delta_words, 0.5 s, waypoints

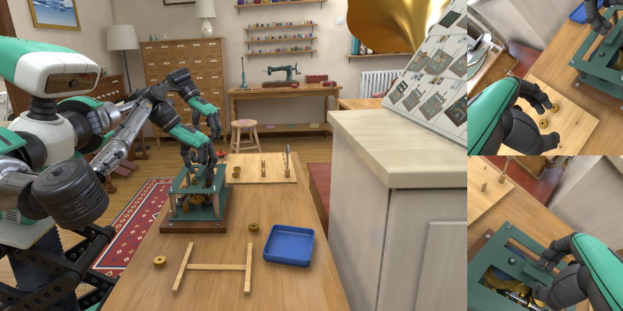R -112 311 790, -1 100 0, 100 1 -8, 24, tips 15 29 124, 23 68 125, 6 67 125, -10 40 65, -21 39 58. L -107 282 1005, -1 100 -1, -87 0 49, 35, tips 15 -21 125, 24 -72 125, 7 -72 125, -10 -40 66, -21 -39 59. Base. Camera 435, -2 33 94, 100 6 0

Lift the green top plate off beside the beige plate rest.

R right 1 down 7 tipaway 0 open 5t500497500i501499500m500501500r500500502l500500502 L right 0 open 1t500500500i500500500r500500499l500500500 B500500500
